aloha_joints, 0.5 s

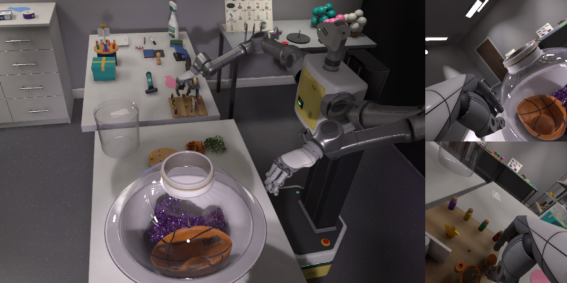R joints 11 82 -31 98 60 -35 29, 585 -599 43, 4 0 -100, 100 -2 4, 19, tips 15 26 134, 16 76 136, 7 47 80, -11 43 71. L joints 52 132 -64 134 39 -34 89, 505 551 397, 39 15 -91, -85 -31 -42, 8, tips 17 -38 134, 25 -62 136, 7 -63 135, -12 -64 131. Torso joints 660. Base. Camera 908 1290 1204, -21 -76 -62, -97 23 5
[0.910, 2.299, -1.115, 2.344, 0.673, -0.587, 1.554, 0.08, 0.017, -0.038, 0.134, 0.025, -0.062, 0.136, 0.007, -0.063, 0.135, -0.012, -0.064, 0.131, 0.196, 1.434, -0.539, 1.718, 1.049, -0.606, 0.513, 0.18, 0.015, 0.026, 0.134, 0.016, 0.076, 0.136, 0.007, 0.047, 0.080, -0.011, 0.043, 0.071, 0.660, 0.000, 0.000, 0.000]

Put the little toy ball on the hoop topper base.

[0.910, 2.298, -1.115, 2.344, 0.674, -0.587, 1.554, 0.08, 0.016, -0.038, 0.134, 0.025, -0.063, 0.136, 0.007, -0.063, 0.135, -0.012, -0.064, 0.131, 0.196, 1.434, -0.539, 1.718, 1.049, -0.606, 0.513, 0.06, 0.016, 0.035, 0.134, 0.017, 0.065, 0.136, 0.007, 0.047, 0.080, -0.011, 0.043, 0.071, 0.660, 0.000, 0.000, 0.000]
